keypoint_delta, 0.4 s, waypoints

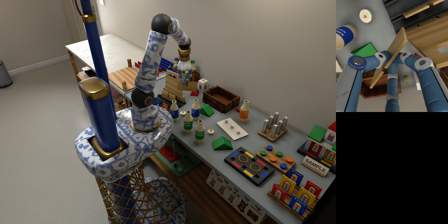R 71 760 1312, -1 100 -2, 15 2 99, 1, tips 0 -11 146, 5 5 145, -6 5 145. Base. Camera 947, -2 60 80, 100 4 0

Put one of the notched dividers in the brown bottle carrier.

R640507503510501502494501492t500513493i487491491m512492492 B500500500
